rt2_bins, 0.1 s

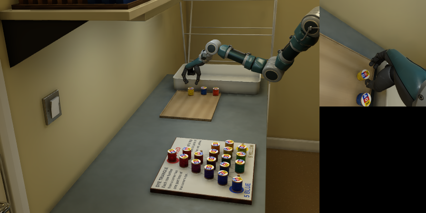R 142 -776 83, 2 -5 -100, 38 -92 5, 38, tips 15 20 124, 24 73 126, 6 73 125, -10 40 66, -21 39 60. Base. Camera 1589 512 708, -64 -68 -37, -72 69 -4

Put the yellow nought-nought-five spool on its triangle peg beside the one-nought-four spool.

0 128 128 128 129 128 128 153 128 128 128 128 128 128 128 128 128 128 128 128 128 128 128 128 128 128
